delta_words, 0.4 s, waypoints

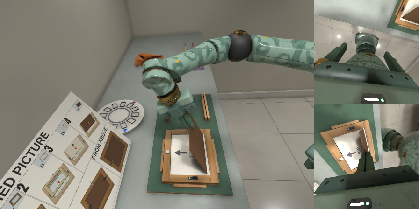R 54 436 414, 42 90 -9, 90 -42 -8, 2. L 210 276 99, 0 100 0, 9 0 100, 110. Base. Camera 572, -8 63 77, 99 12 0

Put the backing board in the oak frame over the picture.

R right 1 down 2 near 3 tipaway 2 ccw 1 close 2 L right 0 B500500500
